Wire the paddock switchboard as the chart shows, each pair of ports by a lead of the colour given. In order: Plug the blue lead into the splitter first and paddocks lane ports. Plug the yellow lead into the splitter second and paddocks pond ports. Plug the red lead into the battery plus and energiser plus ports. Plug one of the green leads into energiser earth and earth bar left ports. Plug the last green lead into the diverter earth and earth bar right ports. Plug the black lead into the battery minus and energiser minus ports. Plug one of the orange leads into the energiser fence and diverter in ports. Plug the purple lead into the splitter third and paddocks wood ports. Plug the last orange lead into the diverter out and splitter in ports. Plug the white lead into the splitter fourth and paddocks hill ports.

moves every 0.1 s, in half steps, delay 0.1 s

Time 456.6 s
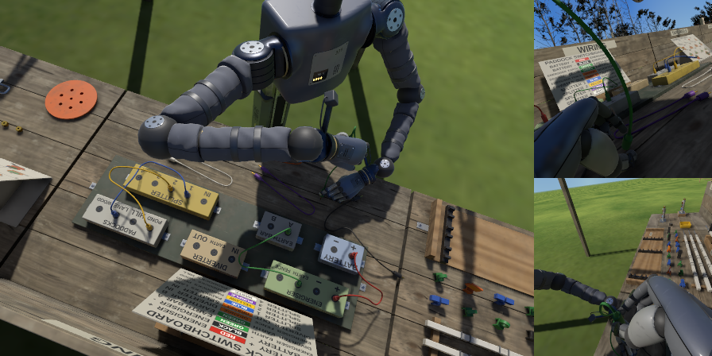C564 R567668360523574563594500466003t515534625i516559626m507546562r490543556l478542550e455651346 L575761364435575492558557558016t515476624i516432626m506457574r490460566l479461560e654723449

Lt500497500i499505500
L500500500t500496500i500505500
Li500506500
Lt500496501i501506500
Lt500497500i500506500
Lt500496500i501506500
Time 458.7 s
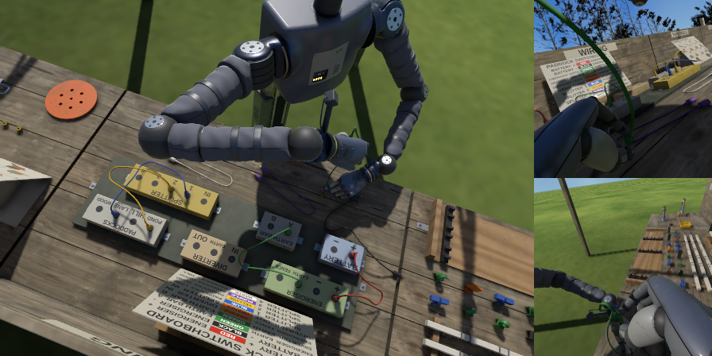C564 R567668360523574563594500466003t515534625i516559626m507546562r490543556l478542550e455651346 L575756364435575492558557558002t515468624i518444625m506456565r490459557l478460552e656721449

R473480465497500484500 L500496500
R458486440495500476500 L498478496
R447502424493500472500 L498456490m500499500r499499499
R444516416493500470500 L499436476502500500500e523466469
R444524416493498472500 L500422462506500500500e526454451
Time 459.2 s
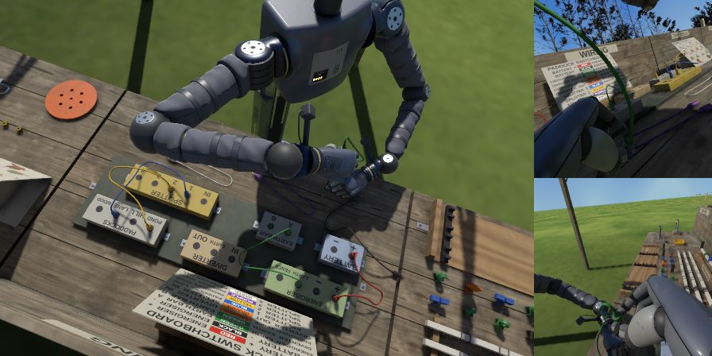C564 R559666348535572561593483466003t515534625i516559626m507546562r490543556l478542550e447656352 L574751363435575492558557558003t515468624i518444625m506455563r490458556l478459551e658719447

R446532416495502476500t501514495i502487496 L500420448512498499500e521448437
R449540418495506478500t501513496i502489497 L498428442514498497500t504477492r500499500e511446428
R449546422495514480500 L497438438516498495500
R453548428497518484500t501512496i502488496 L495446438518496493500
R466540449498516492500i502487496 L496464454514496495500
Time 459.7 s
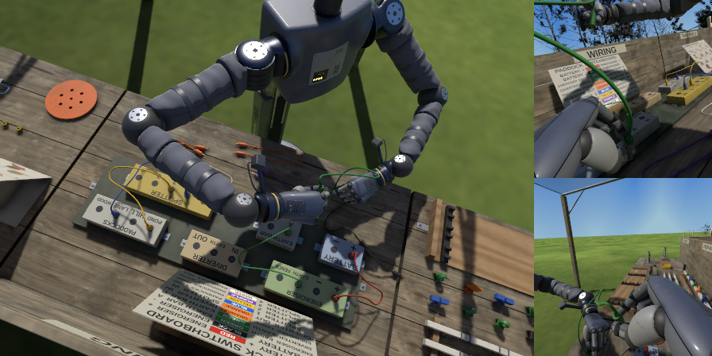C564 R545675325553564555585461463002t515535624i516560626m507546562r490543556l478542550e441660359 L574732349437577499559549564003t516467624i518444626m506455563r490457556l478459551e662705430

R481528469498512496500 L499480472508498496500
R489520480500510498500 L501488482506498498500
R491516482500510498500 L501488482506498498500
R489518480500508498500e498510506 L499488482506498498500t505478491
R485522477500510498500e498516506 L497490478508498496500
